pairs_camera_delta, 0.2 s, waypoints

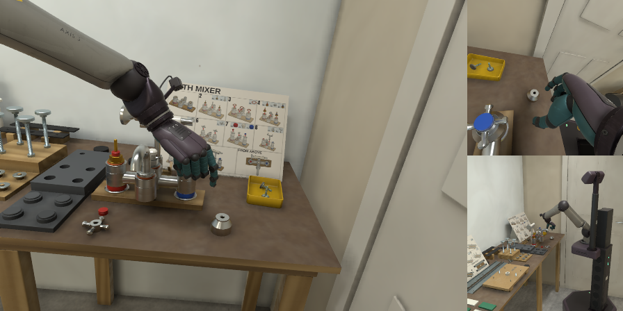R -82 46 618, 4 82 57, 89 23 -40, 46, tips 15 5 125, 15 89 125, 7 43 74, -10 40 66, -21 39 60. Base. Camera 407, 12 -92 -36

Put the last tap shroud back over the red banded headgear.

position x=+44 y=+55 z=+11 rotation rx=+0.3 ry=-8.0 rz=-2.9 grip=-1 thumb thumb_x=+0 thumb_y=+0 thumb_z=+0 index index_x=+0 index_y=+0 index_z=+0 middle middle_x=+0 middle_y=+0 middle_z=+0 ring ring_x=+0 ring_y=+0 ring_z=-1 little little_x=+0 little_y=+0 little_z=+0 | base forward=+0 left=-1 turn_left=+0.0
